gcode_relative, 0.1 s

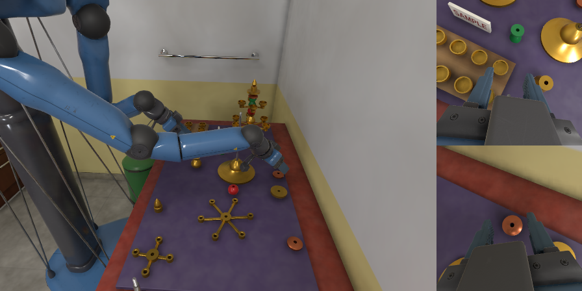R 755 36 68, 54 40 -74, 59 -80 0, 58. L 406 148 105, 64 21 -74, 30 -95 -1, 51. Base. Camera 562 -681 596, -4 84 -54, 100 6 2

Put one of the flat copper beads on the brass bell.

T1 G91 G1 X2.8 Y2.0 Z-10.2
